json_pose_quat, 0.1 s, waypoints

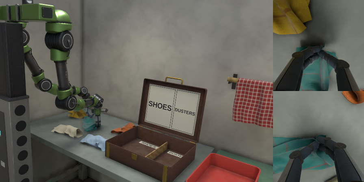R 520 -109 818, 5 -4 -100, -66 -75 0, 0, tips 0 -6 145, 12 6 147, -12 6 146. L 621 78 817, 2 -2 -100, 78 -63 2, 0, tips 0 9 145, 12 -3 147, -12 -4 145. Base. Camera -783 -1378 1532, 80 56 -23, 58 -81 5
{"right": {"position": [0.520, -0.109, 0.818], "rotation": [0.012, 0.934, -0.355, 0.032], "gripper": 0.000, "thumb": [0.000, -0.006, 0.145], "index": [0.012, 0.006, 0.147], "middle": [-0.012, 0.006, 0.146]}, "left": {"position": [0.621, 0.078, 0.817], "rotation": [0.012, 0.902, 0.432, 0.004], "gripper": 0.000, "thumb": [0.000, 0.009, 0.145], "index": [0.012, -0.003, 0.147], "middle": [-0.012, -0.004, 0.145]}, "base": [0.000, 0.000, 0.000]}

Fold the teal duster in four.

{"right": {"position": [0.518, -0.107, 0.829], "rotation": [0.012, 0.934, -0.355, 0.030], "thumb": [0.000, 0.006, 0.139], "index": [0.012, -0.005, 0.142], "middle": [-0.012, -0.003, 0.142]}, "left": {"position": [0.619, 0.080, 0.829], "rotation": [-0.001, 0.899, 0.438, 0.001], "thumb": [0.000, -0.003, 0.140], "index": [0.012, 0.007, 0.142], "middle": [-0.012, 0.003, 0.142]}}
